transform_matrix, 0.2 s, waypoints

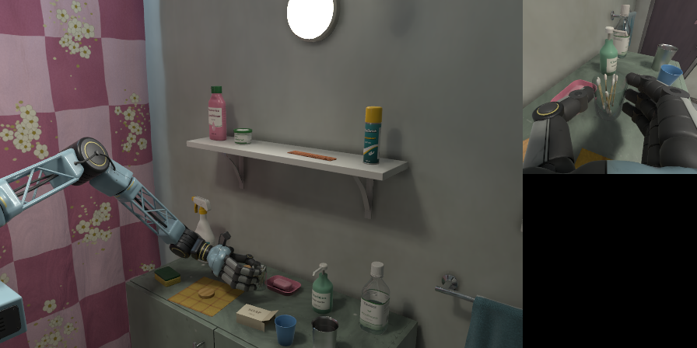R 913 -92 101, 37 -88 -29, -92 -39 -1, 51, tips 0 -39 176, 30 34 178, 0 36 178, -30 34 178. Camera -119 -974 805, 75 62 -25, 64 -77 -1
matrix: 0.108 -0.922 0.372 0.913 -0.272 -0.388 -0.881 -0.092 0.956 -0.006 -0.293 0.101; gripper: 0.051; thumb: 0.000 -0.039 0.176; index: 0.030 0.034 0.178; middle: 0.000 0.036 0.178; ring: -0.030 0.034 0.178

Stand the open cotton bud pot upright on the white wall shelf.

matrix: 0.112 -0.917 0.384 0.909 -0.270 -0.400 -0.876 -0.091 0.956 -0.006 -0.293 0.114; gripper: 0.037; thumb: 0.000 -0.031 0.174; index: 0.030 0.030 0.177; middle: 0.000 0.031 0.177; ring: -0.030 0.029 0.177
